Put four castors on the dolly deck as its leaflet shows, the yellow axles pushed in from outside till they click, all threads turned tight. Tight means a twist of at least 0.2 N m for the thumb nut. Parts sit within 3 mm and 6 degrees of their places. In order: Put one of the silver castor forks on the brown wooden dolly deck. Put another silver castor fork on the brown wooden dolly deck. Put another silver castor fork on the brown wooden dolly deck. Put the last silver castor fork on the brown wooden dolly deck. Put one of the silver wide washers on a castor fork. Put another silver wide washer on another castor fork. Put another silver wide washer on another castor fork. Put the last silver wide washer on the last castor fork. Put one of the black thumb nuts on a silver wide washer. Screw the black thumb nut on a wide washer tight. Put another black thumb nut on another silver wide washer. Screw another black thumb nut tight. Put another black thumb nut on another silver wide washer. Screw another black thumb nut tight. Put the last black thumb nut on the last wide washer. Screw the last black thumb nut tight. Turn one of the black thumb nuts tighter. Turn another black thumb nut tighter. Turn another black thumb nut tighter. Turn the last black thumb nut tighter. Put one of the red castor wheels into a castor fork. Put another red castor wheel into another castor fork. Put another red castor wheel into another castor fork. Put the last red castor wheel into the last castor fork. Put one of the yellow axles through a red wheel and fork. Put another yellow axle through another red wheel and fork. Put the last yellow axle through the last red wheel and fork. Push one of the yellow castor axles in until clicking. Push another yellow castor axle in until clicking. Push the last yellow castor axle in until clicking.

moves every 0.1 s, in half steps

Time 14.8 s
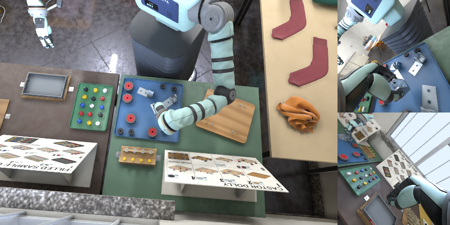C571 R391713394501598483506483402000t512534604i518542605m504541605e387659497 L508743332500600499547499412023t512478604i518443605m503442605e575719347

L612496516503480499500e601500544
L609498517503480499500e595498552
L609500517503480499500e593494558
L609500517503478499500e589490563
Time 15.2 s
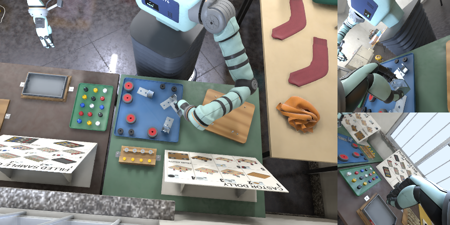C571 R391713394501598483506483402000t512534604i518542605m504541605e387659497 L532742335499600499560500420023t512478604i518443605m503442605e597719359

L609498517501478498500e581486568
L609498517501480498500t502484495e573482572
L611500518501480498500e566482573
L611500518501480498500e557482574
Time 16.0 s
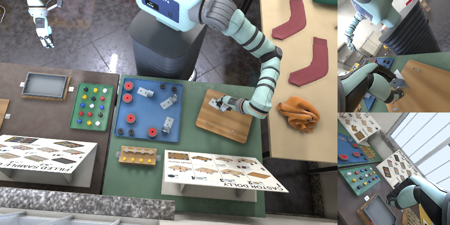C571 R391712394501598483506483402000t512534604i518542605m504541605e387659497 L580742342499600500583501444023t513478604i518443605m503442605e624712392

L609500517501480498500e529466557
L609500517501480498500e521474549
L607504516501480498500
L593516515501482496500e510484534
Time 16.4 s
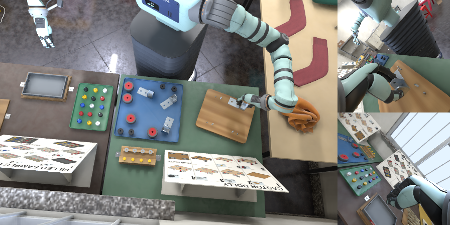C571 R391713394501598483506483402000t512534604i518542605m504541605e387659497 L604743345499600500590501457023t513478604i518443605m503442605e629706403

L577526513501484496500e506492524
L554530510499490497500e499506514
L534528507
L517516505501498498500
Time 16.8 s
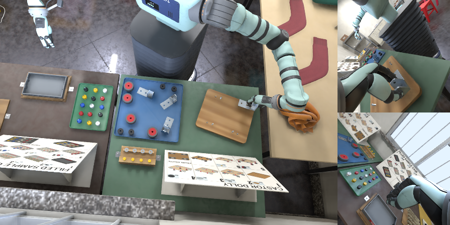C571 R391712394501598483506483402000t512534604i518542605m504541605e387659496 L616750346500600500593500464023t513478604i518443605m503442605e629706406

hold
hold
hold
L497494501497500503500
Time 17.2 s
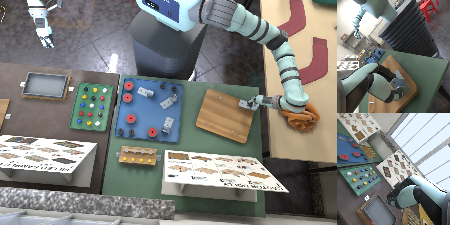C571 R391712394501598483506483402000t512534604i518542605m504541605e387659496 L616750346500600500594500465023t513478604i518443605m503442605e629706406

L496494500496500505500
L498498499499500504500
L500504500
L499506502
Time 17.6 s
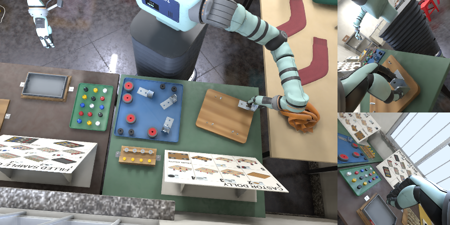C571 R391712394501598483506483402000t512534604i518542605m504541605e387659496 L616751346497600499594502465023t513478604i518443605m503442605e629707406

L499506502
L501504503
hold
hold
hold
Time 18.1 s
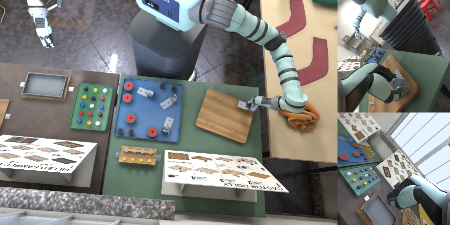C571 R391712394501598483506483402000t512534604i518542605m504541605e387659496 L616752346497600499594502465023t513478604i518443605m503442605e628708406

L501502503
L501506503
L499508502
L500510500t502485496m500506497
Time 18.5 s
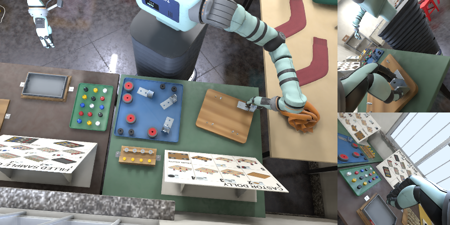C571 R391712394501598483506483402000t512534604i518542605m504541605e387659496 L616754346497600499594502465023t513478604i518443605m503442605e628709407

L500508500
L501504503t501489497i499508498m500504498
L501502503t500496499i500502499m500501500
Lt499500500i500499500m500499501
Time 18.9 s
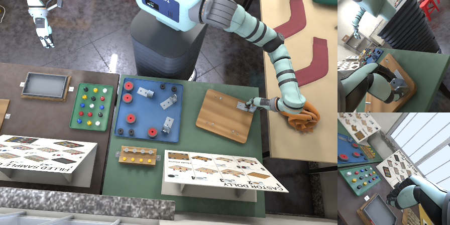C571 R391712394501598483506483402000t512534604i518542605m504541605e387659496 L616756346497600499594502465024t513478604i518442605m503442605e627711406

Lt500501500i500499500m500499501
Lt500502500i500498500m500498500
Lt500502500i500498500m500497500
Lt500506500i500495500m500494500
Lm500496500
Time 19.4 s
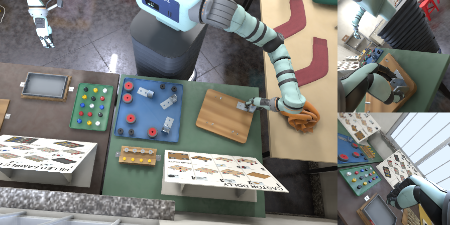C571 R391712394501598483506483402000t512534604i518542605m504541605e387659496 L616756346498600499594502465033t513483604i518437605m503437606e627711406

hold
hold
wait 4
L499494502
L499482502
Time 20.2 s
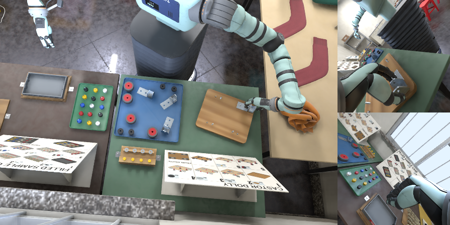C571 R391712394501598483506483402000t512534604i518542605m504541605e387659496 L616756346498600499594502465037t513485604i518436605m503436605e627711406

L501468503
L501464503
L499468502
L500480500
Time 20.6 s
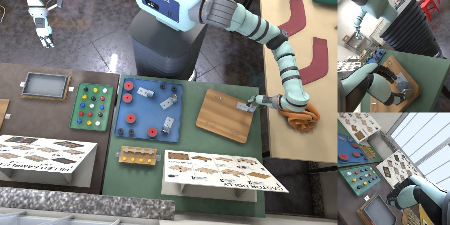C571 R391712394501598483506483402000t512534604i518542605m504541605e387659496 L616749346498600499594502465037t513485604i518436605m503436605e630706407

hold
hold
hold
hold
Le513468501
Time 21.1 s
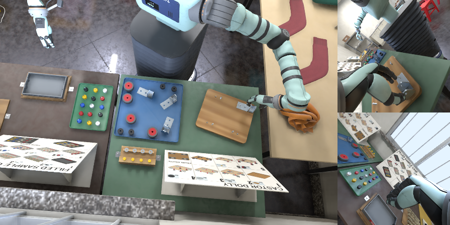C571 R391712394501598483506483402000t512534604i518542605m504541605e387659496 L616748346498600499594502465037t513485604i518436605m503436605e630705407

L499496502e522440500
Le520434493
Le516432491
Le509454493
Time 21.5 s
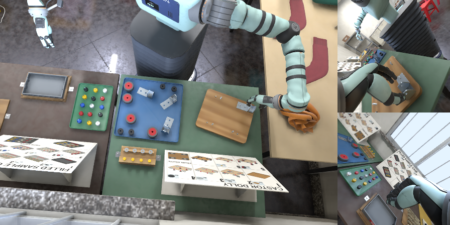C571 R391712394501598483506483402000t512534604i518542605m504541605e387659496 L616748346498600499594502465038t513485604i518436605m503436605e634691406

L501498503
hold
hold
hold
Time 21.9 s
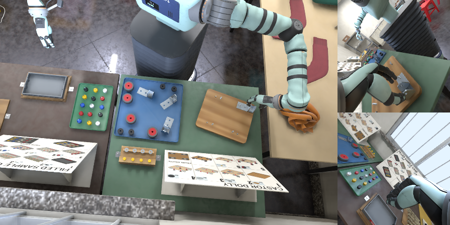C571 R391712394501598483506483402000t512534604i518542605m504541605e387659496 L616748346498600499594502465038t513485604i518436605m503436605e635689405

L479492505500514500500t500504500i500497500m500497500
L457488507500530500500
L441490509500542500500t500503500
L427494510500548500500
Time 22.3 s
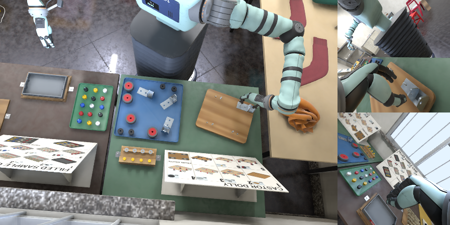C571 R391713394501598483506483402000t512534604i518542605m504541605e387659496 L605747347498600500582502443044t513489604i518433605m503433606e634688402

L421494510500552500500
L418496511500554500500
L418496511500554500500
L418496511500554500500
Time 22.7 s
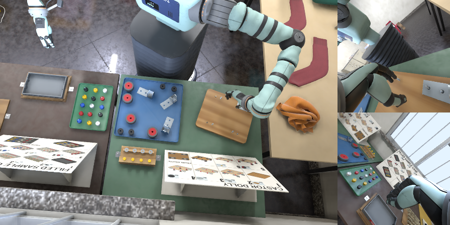C571 R391712394501598483506483402000t512534604i518542605m504541605e387659496 L587747349499600500552501414044t513489604i518433605m503433606e632686390

L418498511501554503500
L418498511501556503500
L418496511499556502500
L418494511497554501500
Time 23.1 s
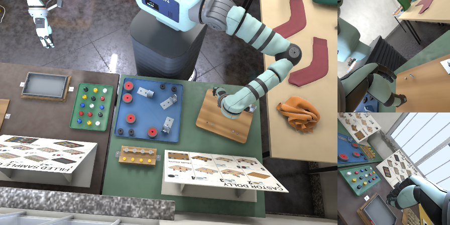C571 R391713394501598483506483402000t512534604i518542605m504541605e387659497 L569747352500600501511501401044t513489604i518433605m503433606e625685373

L418494511499552502500
L418496511499554502500
L417498510499554502500
L417496510499554502500
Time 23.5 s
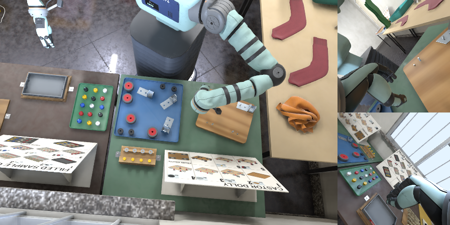C571 R391712394501598483506483402000t512534604i518542605m504541605e387659497 L551747354500600501470501405044t513489604i518433605m503433606e611692356

L417496510499554502500
L418496511499554502500e400510431
L420498512497552501500e397492434
L425500511497550501500e396492446
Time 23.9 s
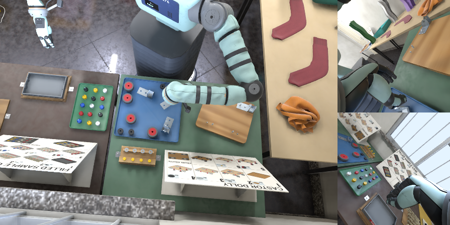C571 R391713394501599483506483402000t512534604i518542605m504541605e387659497 L532747356500600500434500425044t513489604i518433605m503433606e589695341

L436504509500544500500e408496462
L450508506500534500500e426498475
L463514507499520502500e448502486
L474518505e466504493
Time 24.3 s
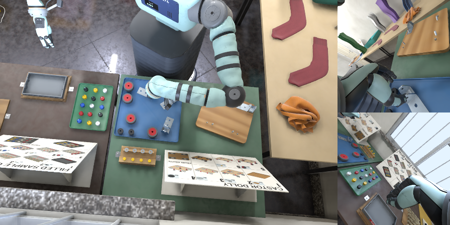C571 R391713395501598483506483402000t512534604i518542605m504541605e387659497 L522750358501600500419501442044t513489604i518433605m503433606e571695335

L488510502501502503500
hold
L502498501
hold
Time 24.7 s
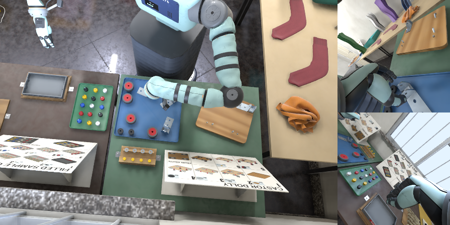C571 R391713395501598483506483402000t512534604i518542605m504541605e387659497 L521752358500600500419500442044t513489604i518433605m503433606e569695335

L501500503
L501510503
L504522501
L504526501
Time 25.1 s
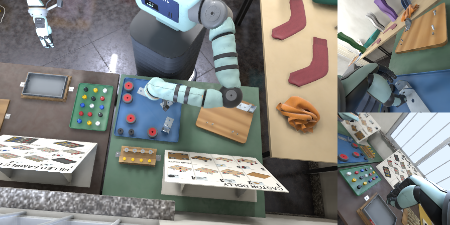C571 R391713394501598483506483402000t512534604i518542605m504541605e387659497 L521755358500600500419500442044t513489604i518433605m503433606e569698336

L504526501
L503520503
L501512503
L502506501
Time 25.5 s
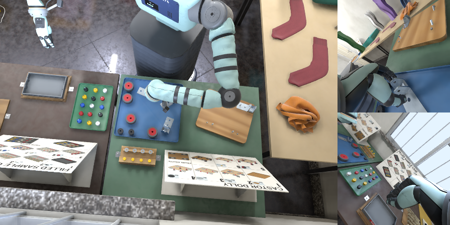C571 R391713394501598483506483402000t512534604i518542605m504541605e387659497 L521760358500600500419500442044t513489604i518433605m503433606e569701337

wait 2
Lt500496500i500503500m500503500
Lt500491500i500508500m500509500
Lt500493500i500507500m500507500
Lt500495499i500503499m500502499
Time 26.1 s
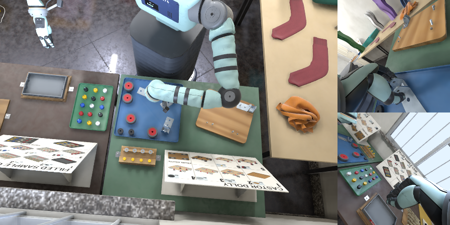C571 R391713394501598483506483402000t512534604i518542605m504541605e387659497 L521760358500600500419500442031t513483604i518439605m503439606e570702337

Lt499500500i500502500m500502500
Lt500497500i500504500m500505500
Lm500505500
Lt500496500i500504500
Lt500498500i500501500
Lt501491499i500505499m500503499
Lt501485496i500509497m501505498
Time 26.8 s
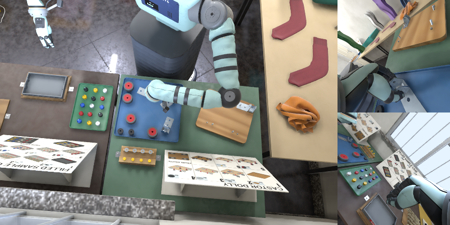C571 R391713394501598483506483402000t512534604i518542605m504541605e387659497 L521760358500600500419500442024t513479604i518443605m503443605e570702337

Lt501485496m501506498
Lt501484496i499511497m500508498
hold
hold
hold
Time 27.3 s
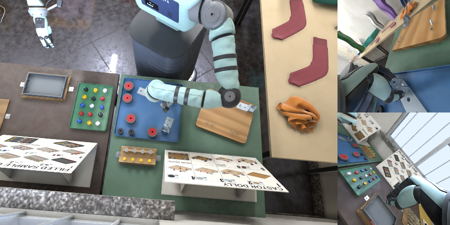C571 R391713394501598483506483402000t512534604i518542605m504541605e387659497 L521760358500600500419500442023t513479604i517444605m503444606e570702337

hold
L502474501
L504450501500498500500
L507444503500494500500
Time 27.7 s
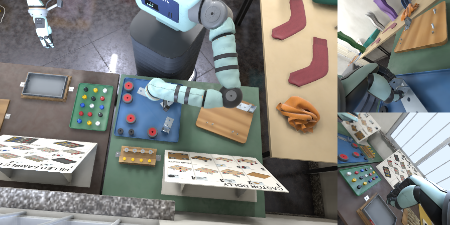C571 R391713394501598483506483402000t512534604i518542605m504541605e387659497 L521754358500600500419500441023t513479605i517444605m503444605e570697336

L514446503500486500500
L518456503500472500500
L523468502500460500500i500509498m501505498
L531478504501450498500
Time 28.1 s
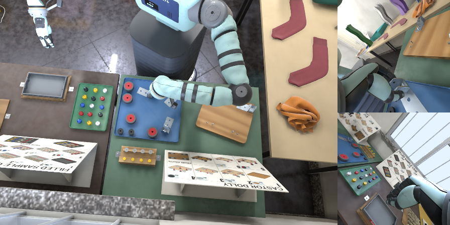C571 R391713395501598483506483402000t512534604i518542605m504541605e387659497 L524745359500600499432499426023t513479605i517444605m503444606e577690335

L538484506503444499500
L542488508502444501500t500485496
L545490507500444500500t500486496i500508497
L545494507500444500500t500487497i500508498
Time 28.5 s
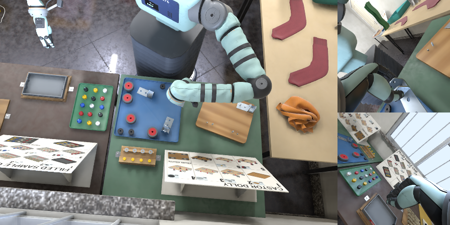C571 R391713394501598483506483402000t512534604i518542605m504541605e387659497 L533743360500600500470500405023t513479604i517444605m504444606e594684342

L545496507500444500500
L545498507500442500500t501485496i500509498m500506498
L544498509500442500500
L544496509500444500500
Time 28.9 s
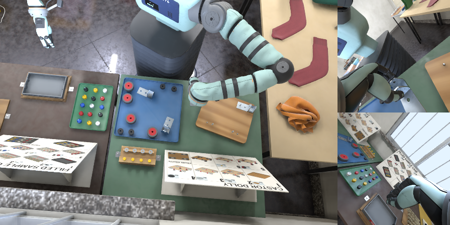C571 R391713394501598483506483402000t512534604i518542605m504541605e387659497 L543743361500600500514500401023t512479605i518444605m503444606e609673353

L545496507502444501500t501486496i500508498
L543498506502444501500m500505498
L542500508500444500500t501487497i499507498
L542502508500444500500i499507498
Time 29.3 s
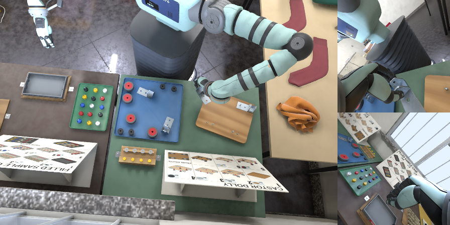C571 R391712394501598483506483402000t512534604i518542605m504541605e387659497 L553743362500600500555500416023t512479604i518444605m503444605e614654364

L542504508499444502500t501486496i499508497m500506498
L540508507500444500500t501485496
L539514505500446500500t501484495i500509497
L532516506498452499500t501483495
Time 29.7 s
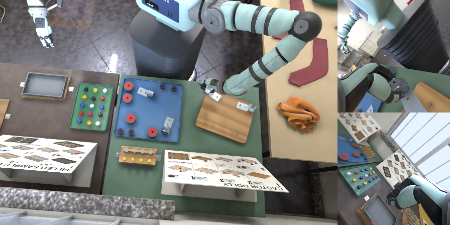C571 R391713394501598483506483402000t512534604i518542605m504541605e387659497 L561745363500600500585500447023t513479604i517444605m503444605e613641371

L524516505498462499500
L522518504500478500500
L519520505500492500500
L511512504500498500500
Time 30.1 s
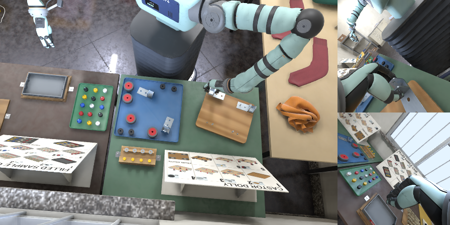C571 R391712394501598483506483402000t512534604i518542605m504541605e387659497 L566750364500600500593500465023t513479604i518444605m503444605e616643374

L504502501
hold
hold
L499496502500502500500
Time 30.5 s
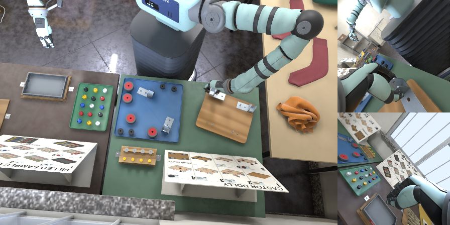C571 R391713394501598483506483402000t512534604i518542605m504541605e387659497 L567751364500600500594500465023t513479604i518444605m503444605e616644374

L499498502500504500500
L499502502e504510500
L499504502e506512500
L502506501
